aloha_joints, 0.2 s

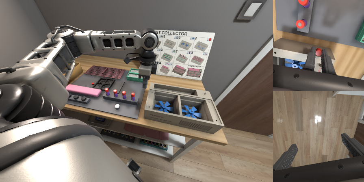R joints -17 121 23 79 -61 98 -128, 398 -479 1090, 0 0 -100, 77 64 0, 110. L joints 94 56 -90 109 93 -92 -13, 422 238 920, 0 0 -100, 92 40 0, 15. Torso joints 349. Base. Head 37 44. Camera 105 50 1226, 57 44 -69, 61 -79 0
[1.648, 0.970, -1.579, 1.901, 1.628, -1.608, -0.231, 0.13, -0.297, 2.109, 0.401, 1.387, -1.070, 1.712, -2.228, 1.00, 0.349, 0.000, 0.000, 0.000, 0.653, 0.766]

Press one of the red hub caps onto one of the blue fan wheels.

[1.637, 0.816, -1.564, 1.926, 1.630, -1.605, -0.051, 0.07, -0.295, 2.101, 0.397, 1.398, -1.075, 1.705, -2.224, 1.00, 0.353, 0.000, 0.000, 0.000, 0.653, 0.766]
